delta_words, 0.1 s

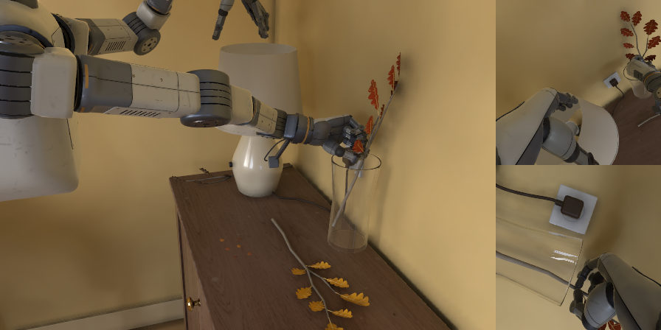R 258 359 846, 78 34 -53, 59 -9 81, 0, tips 18 39 106, 21 54 107, 7 45 63, -10 43 56, -22 41 51. L -17 127 1042, 0 100 0, -96 0 -29, 96, tips 15 12 123, 21 -106 124, 4 -106 125, -13 -107 122, -28 -104 102. Camera 599, 0 41 91, 100 0 0

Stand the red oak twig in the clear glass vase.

R down 3 tipaway 0t500500500i500499499m500500500r500499500l501499501 L right 0
